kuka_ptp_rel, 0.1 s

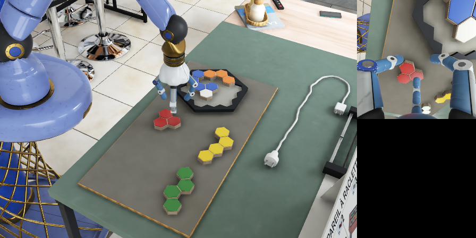R joints -44 36 -34 111 31 41 10, 474 130 50, 1 1 -100, 95 -33 0, 63, tips 0 -39 142, 34 20 142, -34 20 142. Torso joints 510. Base. Camera 728 -795 864, -19 71 -68, 97 26 0

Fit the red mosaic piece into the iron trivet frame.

PTP_REL {A1 1.93, A2 -0.81, A3 0.68, A4 1.18, A5 -0.70, A6 -0.78, A7 -4.06}
GRIP(63.3)
